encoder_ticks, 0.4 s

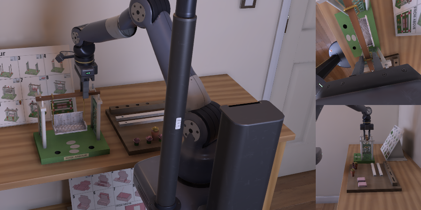R joints -27 45 70 0 65 -63, 533 241 206, 0 0 -100, 100 1 0, 26. Torso joints 567. Base. Camera -956 584 1021, 80 -34 -49, -35 -93 8
1740,2564,2842,2045,2785,1326,26,567,0,0,2048

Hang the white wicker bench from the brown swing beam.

1740,2564,2844,2045,2784,1321,44,567,0,0,2048
